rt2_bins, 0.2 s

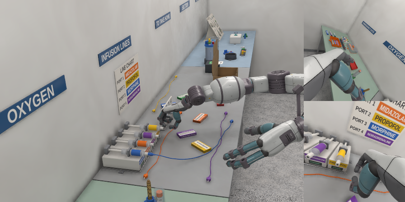R 954 -498 45, 23 13 -96, 91 -37 17, 6, tips 24 39 133, 27 77 135, 9 54 93. L 638 268 380, 75 -49 -44, -46 -87 18, 119, tips 21 13 152, 30 -130 154, 6 -130 154. Base. Camera 734 1191 907, 16 -91 -38, -99 -14 -7

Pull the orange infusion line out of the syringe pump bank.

0 130 128 117 131 140 134 242 128 128 128 128 128 128 128 128 128 128 128 128 128 128 128 0 128 128 128 128 128 128 128 128 128 128 128 128
